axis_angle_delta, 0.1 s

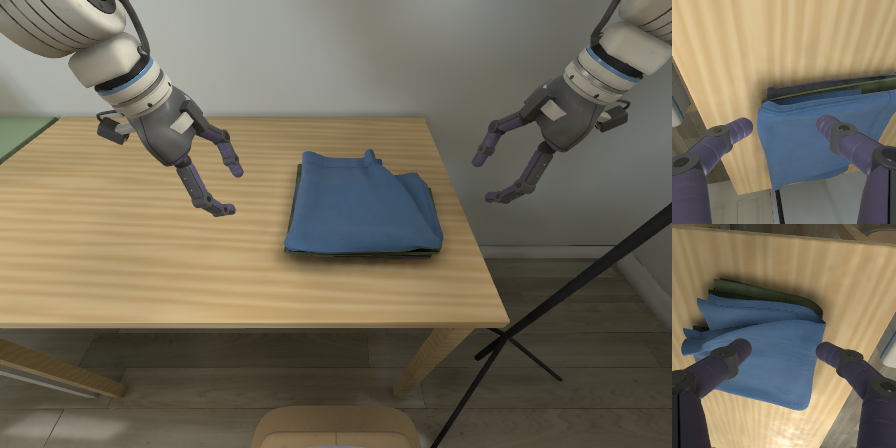R 442 -229 972, 17 26 -95, -98 -1 -18, 52, tips 0 -35 146, 0 34 147. L 418 153 971, 17 -25 -95, 98 1 18, 51, tips 0 35 146, 0 -34 147. Base. Head 0 49. Camera 114 0 1239, 66 0 -75, 0 -100 0

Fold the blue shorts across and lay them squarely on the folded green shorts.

right position: -0.5 0.0 0.3; rotation: 0.33 -0.83 -0.45 0.1; gripper: 9.9; thumb: 0.0 -2.9 0.0; index: 0.0 2.9 0.0
left position: -0.4 0.2 0.3; gripper: 9.8; thumb: 0.0 2.9 0.0; index: 0.0 -2.9 0.0
base: 0.0 0.0 0.0
